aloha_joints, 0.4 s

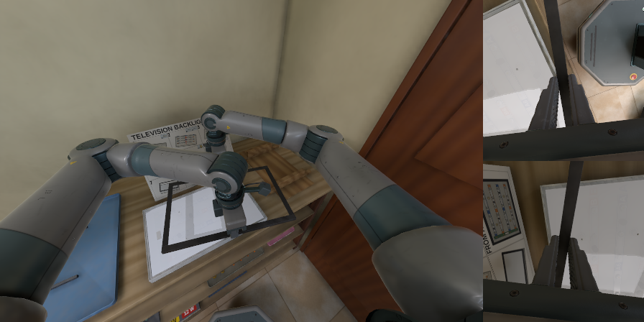R joints 81 12 -80 84 -99 97 -26, 636 10 108, -1 0 -100, -99 -12 1, 16. L joints 83 12 -87 129 85 -95 33, 380 -19 110, 0 -1 -100, -99 -11 0, 16. Torso joints 676. Base. Camera 140 -12 609, 75 -10 -66, -14 -99 0
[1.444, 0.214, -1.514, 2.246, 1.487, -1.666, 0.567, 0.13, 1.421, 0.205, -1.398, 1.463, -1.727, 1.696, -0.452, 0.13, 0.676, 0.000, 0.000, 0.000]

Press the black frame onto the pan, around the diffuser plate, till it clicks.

[1.411, 0.342, -1.531, 2.310, 1.447, -1.663, 0.715, 0.00, 1.422, -0.022, -1.443, 1.259, -1.753, 1.650, -0.637, 0.00, 0.676, 0.000, 0.000, 0.000]
